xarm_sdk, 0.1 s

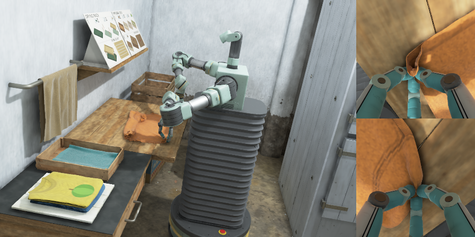R 338 -123 824, 10 0 -99, -98 -16 -10, 2, tips 0 -9 147, 7 5 148, -7 5 148. L 329 208 817, 0 0 -100, 99 16 0, 1, tips 0 7 147, 7 -6 148, -7 -7 148. Base. Camera 106 1920 1593, 9 -93 -35, -98 -14 11
right.set_servo_cartesian([337.8, -123.2, 824.3, -174.2, -0.9, -80.8])
right.set_gripper_position(11)
right.move_thumb(0.0, -8.7, 147.3)
right.move_index(7.5, 5.3, 148.3)
right.move_middle(-7.1, 5.4, 148.0)
left.set_servo_cartesian([329.2, 208.3, 817.5, -180.0, 0.0, 99.0])
left.set_gripper_position(8)
left.move_thumb(0.0, 6.6, 146.8)
left.move_index(6.9, -6.1, 147.8)
left.move_middle(-7.1, -7.1, 147.9)
base.move(0.0, 0.0, 0.0)

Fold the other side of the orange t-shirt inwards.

right.set_servo_cartesian([340.9, -123.1, 833.8, -176.5, -0.5, -80.8])
right.set_gripper_position(229)
right.move_thumb(0.0, 19.6, 128.4)
right.move_index(-27.7, -16.2, 116.4)
right.move_middle(25.6, -15.2, 117.3)
left.set_servo_cartesian([330.2, 208.4, 821.7, -177.5, -0.2, 99.0])
left.set_gripper_position(224)
left.move_thumb(0.0, -21.1, 128.0)
left.move_index(-25.7, 14.2, 118.1)
left.move_middle(26.3, 15.6, 117.1)
base.move(-0.1, 0.2, 0.0)
